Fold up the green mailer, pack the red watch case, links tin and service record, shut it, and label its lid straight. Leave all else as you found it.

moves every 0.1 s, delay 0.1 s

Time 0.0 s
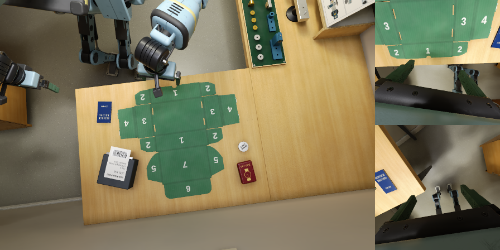C583 R366710312500600500401500514110e296667343 L477704317500600500401500514110e512661384

hold
R500498500 L500498500
R500492500e501502498 L500492500e500494501
R500485500e501500497 L500485501e500486501
R500480501499500500500e502493498 L500480501499500500500e500480502
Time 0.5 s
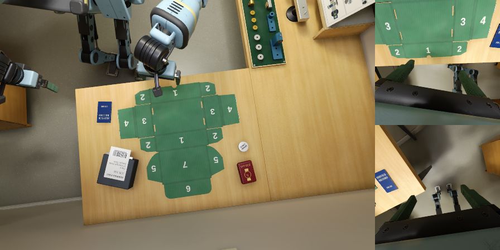C583 R366707312500600500401500514110e296667342 L477700317500600500401500514110e511658385

R500475501e503488500 L500475500e499476502
R500472500e504485501 L500472500e497474501
R500475500e504484501 L500475500e497476501
R500481500e502485501 L500481500e499480501
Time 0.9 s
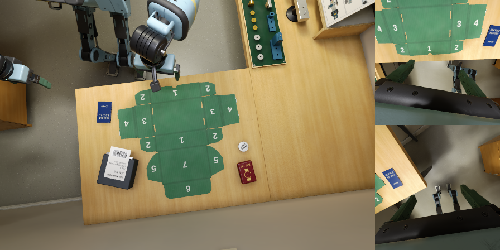C583 R366695313500600499401500514110e297661343 L477689317500600500401500514110e511647385

R500481500e502485502 L500482500e499479501
R500479500e502483502 L500480500e499478502
R500480500e502483502 L500479500e499477502
R500481500e502482503 L500480500e499477502
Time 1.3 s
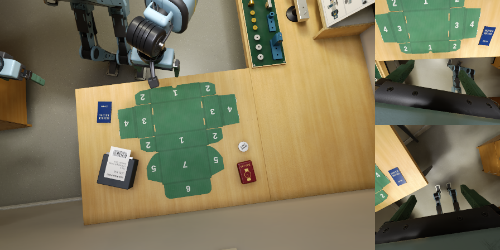C583 R366686313500600500401500514110e298654344 L477680317500600499401500514110e510638386

R500480500e502482503 L500480500e499477502
R500480500e502482503 L500481500e499477502
R500481500e503482504 L500480500e499476502
R500483500e502483504 L500482500e499476501
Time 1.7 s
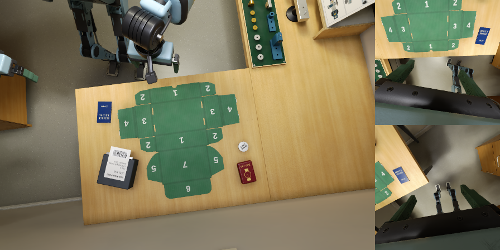C583 R366678313500600500401500514110e299646345 L477671317500600500401500514110e509627386

R500488499e502486505 L499487499e499476501
R500496499501500500500 L499496499501500500500e499485499
R500502499 L500502499
hold
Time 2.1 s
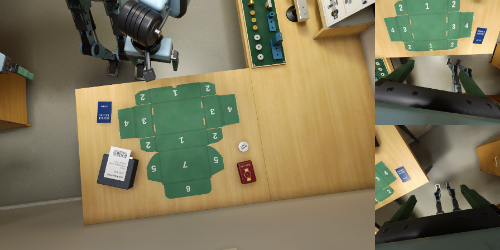C583 R366676312500600501401500514110e300642346 L477669317500600501401500514110e509621386

hold
hold
hold
hold
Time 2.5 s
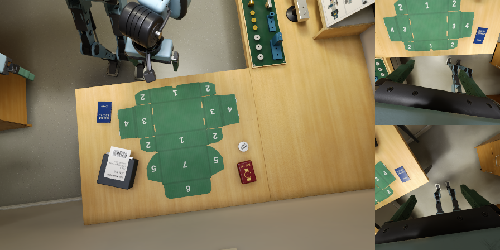C583 R366675312500600500401500514110e300642346 L477669317500600500401500514110e509621386

L501500499499501500500
L502500498498503500500
L502501498498504499500
L503502497497506499500
